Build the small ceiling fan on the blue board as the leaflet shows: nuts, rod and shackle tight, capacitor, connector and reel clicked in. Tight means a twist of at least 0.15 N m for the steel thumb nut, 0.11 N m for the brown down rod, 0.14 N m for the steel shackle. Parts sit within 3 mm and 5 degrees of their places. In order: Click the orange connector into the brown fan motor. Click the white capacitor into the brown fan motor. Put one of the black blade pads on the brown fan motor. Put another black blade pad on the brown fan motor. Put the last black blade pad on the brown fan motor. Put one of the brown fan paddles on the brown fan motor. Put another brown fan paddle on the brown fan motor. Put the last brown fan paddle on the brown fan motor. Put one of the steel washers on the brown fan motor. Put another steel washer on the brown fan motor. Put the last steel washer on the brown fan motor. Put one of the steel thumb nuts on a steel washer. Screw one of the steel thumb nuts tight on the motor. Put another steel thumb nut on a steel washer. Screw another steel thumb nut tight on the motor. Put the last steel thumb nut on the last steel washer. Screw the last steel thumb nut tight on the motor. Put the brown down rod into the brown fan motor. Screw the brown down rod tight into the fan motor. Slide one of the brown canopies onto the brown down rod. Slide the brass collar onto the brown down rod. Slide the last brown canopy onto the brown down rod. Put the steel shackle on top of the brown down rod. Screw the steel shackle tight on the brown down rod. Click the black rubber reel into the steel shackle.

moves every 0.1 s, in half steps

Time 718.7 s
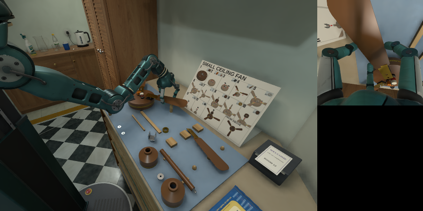C536 R512619435506599509401507489072t500457652i541524653m463521652e450591383

R500508500
hold
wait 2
R498500498
hold
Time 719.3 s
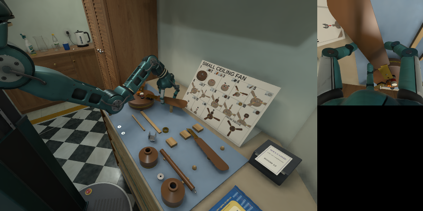C536 R512620435506599509401507489072t500457652i541524653m463521652e450591383

R500500500
hold
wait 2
R500502500
R500506500
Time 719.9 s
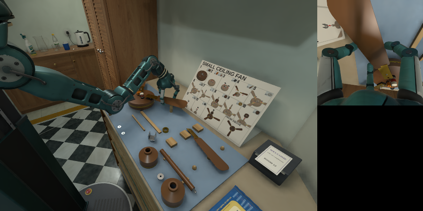C536 R512621435506599509401507489072t500457652i541524653m463521652e450591383

R500510500
R500510500
R500508498
R500506498
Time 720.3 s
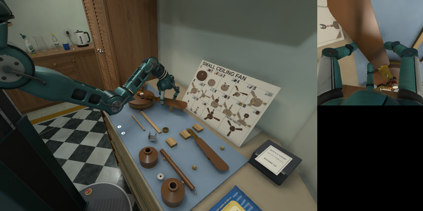C536 R512623435506599509401507489072t500457652i541524653m463521652e449592383

hold
hold
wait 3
R500500500
R500502502
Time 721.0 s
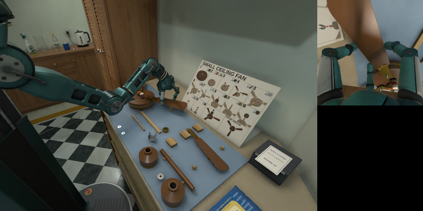C536 R512623435506599509401507489072t500457652i541524653m463521652e449592382

R500504502500498500500
hold
hold
hold
Rt500491500i507504500m493504500
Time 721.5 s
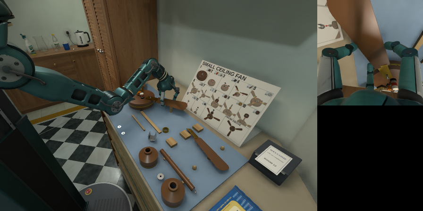C536 R512624435506599509401507488072t500457652i541524653m463521652e449592382

R500500500t500490500
Rt500489500i507504500m493504500
Rt500497500i507504500m496502500
Rt500502500m499501500
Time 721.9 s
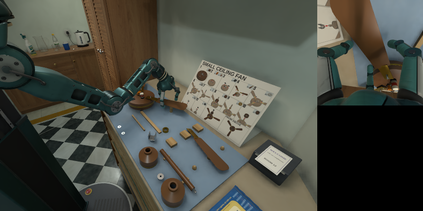C536 R512624435506599509401507488091t500446652i550529653m456526652e449592382

Rt500504500
Rm501499500
hold
hold
R500496500
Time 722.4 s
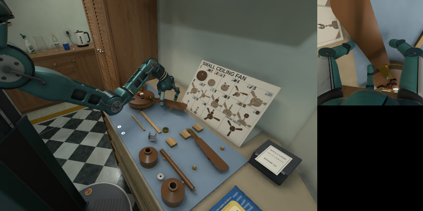C536 R512624435506599509401507488090t500450652i551530653m456525652e449592382

R500490502
R500474502
R500460502
R500462500
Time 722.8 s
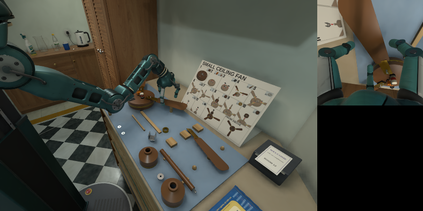C536 R512618435506599509401507488090t500450652i551530653m456525652e450590384

R500472500
R500486500
R500494500
hold
hold
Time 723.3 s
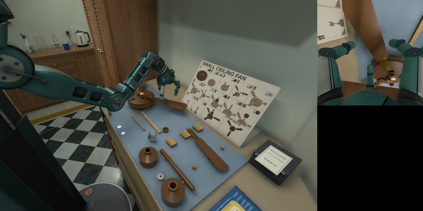C536 R512615435506599509401507488090t500450652i551530653m456525652e451589385

Rt500490500i499499500m493504500
hold
Rt500490500m493504500
Rt500493500m493504500
